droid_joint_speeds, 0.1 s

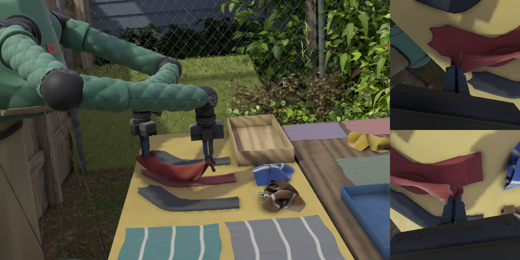R joints 71 58 -89 102 76 -77 -49, 750 -367 98, 0 0 -100, 100 7 0, 4. L joints 66 4 -94 104 65 -91 141, 516 -254 96, 0 1 -100, 64 -77 -1, 3. Torso joints 789. Base. Camera 820 -2072 679, -6 96 -27, 100 4 -8

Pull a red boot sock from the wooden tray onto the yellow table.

[-0.05, 0.01, -0.01, -0.02, -0.03, 0.05, -0.02, 0.97, -0.05, -0.04, -0.03, -0.06, -0.05, 0.03, 0.00, 0.98, 0.000, 0.000, 0.000, 0.00]
